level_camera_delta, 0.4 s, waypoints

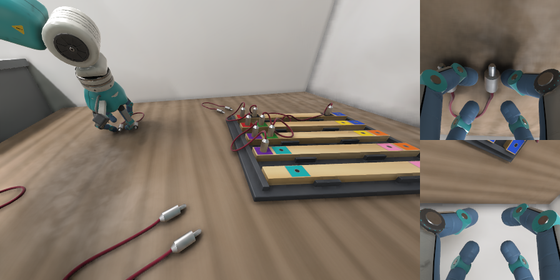R 436 -8 316, 20 83 52, 16 -55 82, 35, tips 0 -24 123, 24 0 123, 0 24 123, -24 0 123. L -254 180 388, -14 91 40, -45 30 -84, 34, tips 0 23 123, 24 0 123, 0 -25 123, -24 0 123. Base. Head -3 32. Camera 199, 0 52 85, 100 0 0

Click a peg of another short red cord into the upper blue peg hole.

R500500501500500500499t500499500i500500500m500500500r500500500 L500505501500500500476t500489500i488500500m500513500r512500500 B500500500
